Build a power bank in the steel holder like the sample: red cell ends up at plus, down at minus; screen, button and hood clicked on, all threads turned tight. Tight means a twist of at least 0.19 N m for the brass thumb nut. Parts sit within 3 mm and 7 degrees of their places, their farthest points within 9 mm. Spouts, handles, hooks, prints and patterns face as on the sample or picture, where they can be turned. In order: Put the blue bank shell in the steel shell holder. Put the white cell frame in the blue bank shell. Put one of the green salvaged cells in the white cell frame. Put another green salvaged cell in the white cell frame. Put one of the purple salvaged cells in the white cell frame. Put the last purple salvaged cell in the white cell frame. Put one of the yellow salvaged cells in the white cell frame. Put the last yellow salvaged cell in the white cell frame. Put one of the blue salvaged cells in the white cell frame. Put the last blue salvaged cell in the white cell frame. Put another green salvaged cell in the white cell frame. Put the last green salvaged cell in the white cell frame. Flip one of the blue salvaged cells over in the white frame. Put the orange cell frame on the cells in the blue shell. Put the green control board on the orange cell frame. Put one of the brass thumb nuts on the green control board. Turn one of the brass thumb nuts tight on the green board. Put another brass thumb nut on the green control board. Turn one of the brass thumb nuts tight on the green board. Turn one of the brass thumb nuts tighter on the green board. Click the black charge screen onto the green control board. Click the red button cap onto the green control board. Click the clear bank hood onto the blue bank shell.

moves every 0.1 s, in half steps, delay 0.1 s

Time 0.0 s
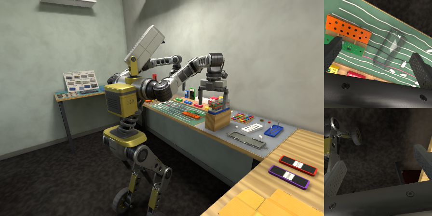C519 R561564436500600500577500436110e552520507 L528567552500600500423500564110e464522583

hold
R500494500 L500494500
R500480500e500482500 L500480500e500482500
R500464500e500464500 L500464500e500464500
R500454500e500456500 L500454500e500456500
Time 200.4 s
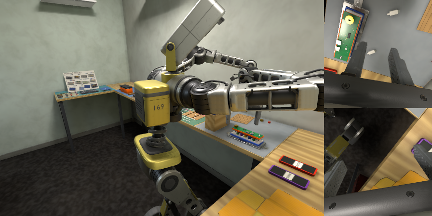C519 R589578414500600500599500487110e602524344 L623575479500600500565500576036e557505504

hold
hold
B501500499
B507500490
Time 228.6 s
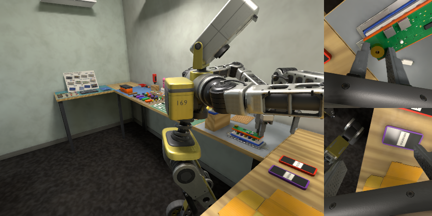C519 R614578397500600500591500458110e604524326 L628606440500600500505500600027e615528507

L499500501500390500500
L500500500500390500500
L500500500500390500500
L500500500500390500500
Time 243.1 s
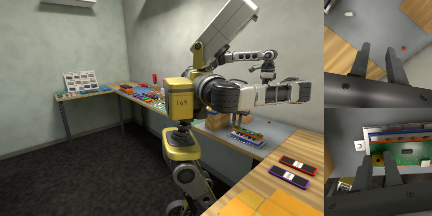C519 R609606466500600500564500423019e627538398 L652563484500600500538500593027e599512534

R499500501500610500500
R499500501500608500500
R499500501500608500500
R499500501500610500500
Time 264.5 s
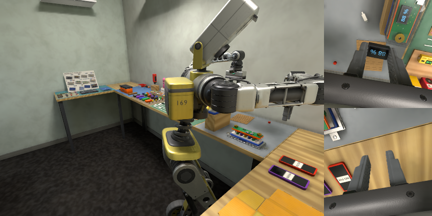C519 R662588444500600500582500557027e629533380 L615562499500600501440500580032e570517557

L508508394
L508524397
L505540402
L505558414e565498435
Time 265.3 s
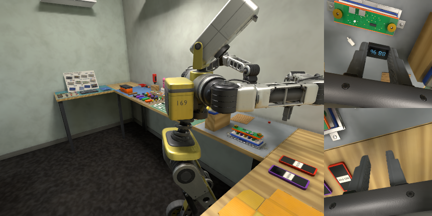C519 R662588444500600500582500557027e629533380 L617582461500600500440499580032e601512531

L501600484
L500578492
L500552497
L501526501
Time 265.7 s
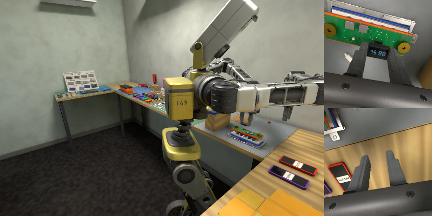C519 R662588444500600500582500557027e629533380 L617601457500600500440500580032e608522525

hold
hold
hold
L499512501500502500500e501498496
L500522503500504500500
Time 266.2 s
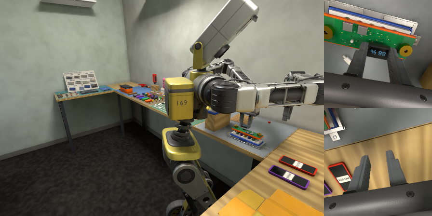C519 R662588444500600500582500557027e629533380 L617603458500600500440500580032e608524525

L501522501
L500516500
hold
hold
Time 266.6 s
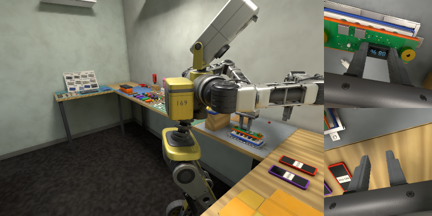C519 R662588444500600500582500557027e629533380 L617608458500600500441500581032e609526524

L500502500
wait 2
L500506500
L500512500
L500520500
L500526500
L500530500
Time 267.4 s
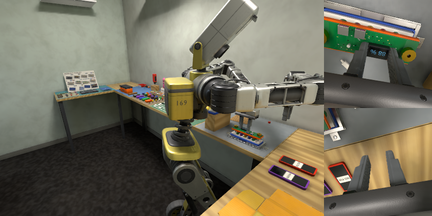C519 R662587444500600500582500557027e629533380 L617608458500600500441500581032e609526524

L500536500
hold
hold
L500524500
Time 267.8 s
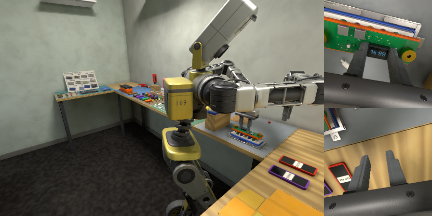C519 R662588444500600500582500557027e629533380 L617608458501600500441500581033e609526524

L500514500
L500502500
L500492500
L500490500
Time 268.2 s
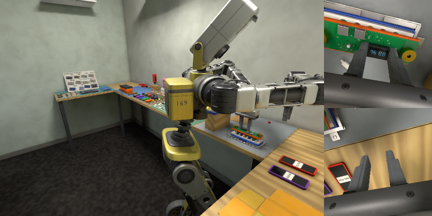C519 R662588444500600500582500557027e629533380 L617608458500600500441500581032e609526524

hold
hold
hold
L500502500
L500506500500500500510
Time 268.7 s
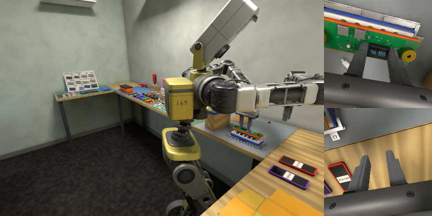C519 R662588444500600500582500557027e629533380 L617607458500600500441500581032e609526524

L499504499500500500506
hold
hold
hold
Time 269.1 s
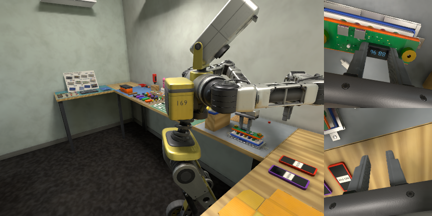C519 R662588444500600500582500557027e629533380 L617608458500600500441500581032e609526524

hold
L501498501
L501482501
L507468507500502500490
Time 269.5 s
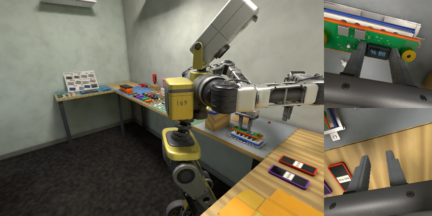C519 R662588444500600500582500557027e629533380 L617608458500600500441500581038e609526524

L535472527501508499500
L566486547501512496500
L583502561503514494500
L586512564503514494500e487504521
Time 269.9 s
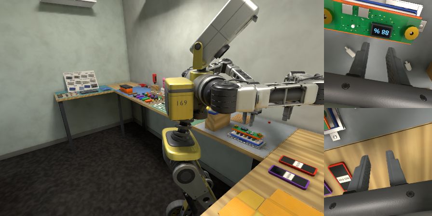C519 R662588444500600500582500557027e629533380 L625602463502600500445501584028e606524529

L586514564503514494500
L586514564504514493500
L586516564504514493500
L589516564504516493500
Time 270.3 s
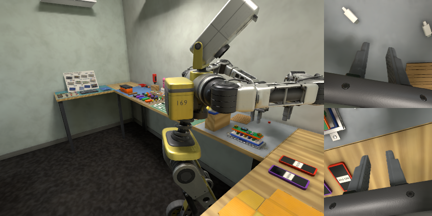C519 R662588444500600500582500557027e629533380 L644605477506600502455501589028e604526533

L589514564501516493500
L587514563501516493500
L586514561504514493500
L586514561504514493500
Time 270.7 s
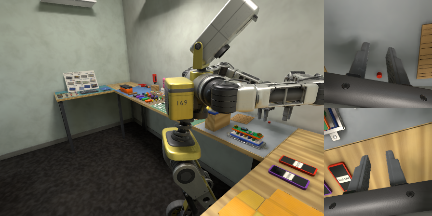C519 R662588444500600500582500557027e629533380 L664608491511599503465501594028e605531533

L586514561501516493500
L582516557501514493500
L558522538503510494500
L532524519503506497500
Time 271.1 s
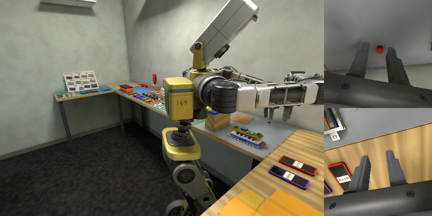C519 R662588444500600500582500557027e629533380 L682612505515599503475501597028e609537526

L514516506
hold
hold
hold
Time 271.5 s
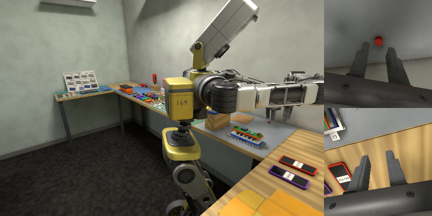C519 R662588444500600500582500557027e629533380 L687615507517599504478500598028e610541522

L500514500
L500528500
L500532500
L500524500
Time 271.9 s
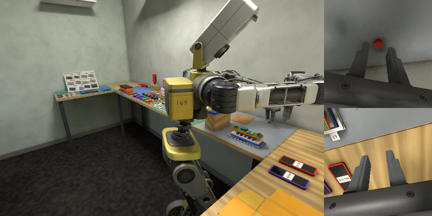C519 R662588444500600500582500557027e629533380 L687618507517599504478500598028e610543522

L499514499
hold
hold
L500500500500500500472
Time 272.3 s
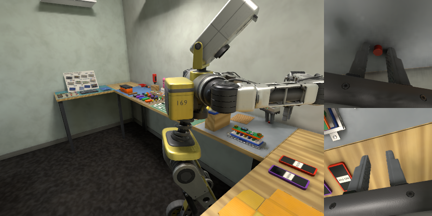C519 R662588444500600500582500557027e629533380 L686621507517599504478500598028e611545521

hold
hold
hold
L500496500
L500480500
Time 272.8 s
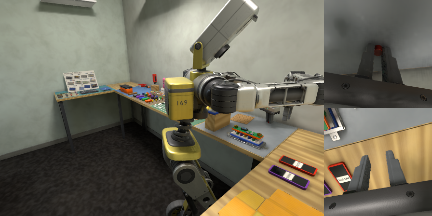C519 R662588444500600500582500557027e629533380 L686622507517599504478500598014e611545521

L496462496
L472456472500496500500e490452527
L445458447500490500500e484448538
L428466433500486500500e483452531
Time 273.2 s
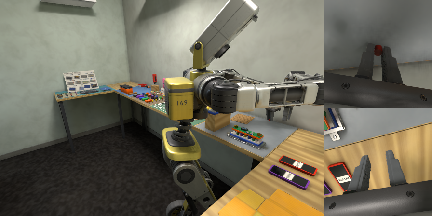C519 R662588444500600500582500557027e629533380 L684615505517598504477500597014e609539524

L425476427500484500500e484460521
L423482425499484501500
L423482425499486501500
L420482425499486501500
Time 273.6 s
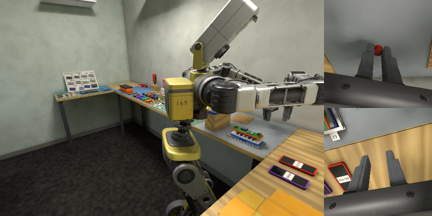C519 R662588444500600500582500557027e629533380 L668609489517598506466500594014e606530529

L421482423499484501500
L423480425501484501500
L423480425501484501500
L421482423499486501500
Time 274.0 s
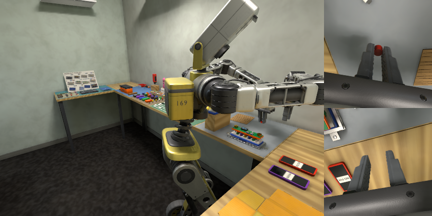C519 R662588444500600500582500557027e629533380 L650604473516598508456500590014e607525527

L423482425499486501500
L424480426500484500500e519478451
L427484429500486500500e519480445
L447500449499490501500e514492455
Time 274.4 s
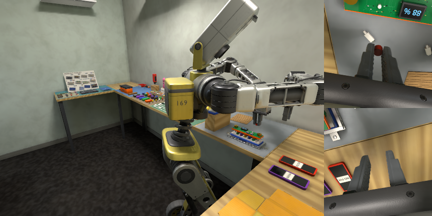C519 R662588444500600500582500557027e629533380 L633600457515598510446500584014e611521518

L470514470499494501500e510504473
L489512489e506508486
L497504497
hold
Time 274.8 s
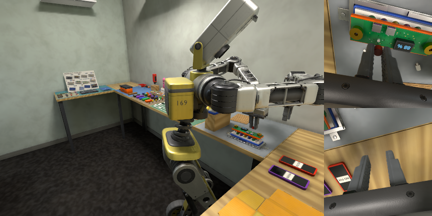C519 R662588444500600500582500557027e629533380 L625601449514598510442500581014e613520510

hold
L500510500
L500520500
L499524499
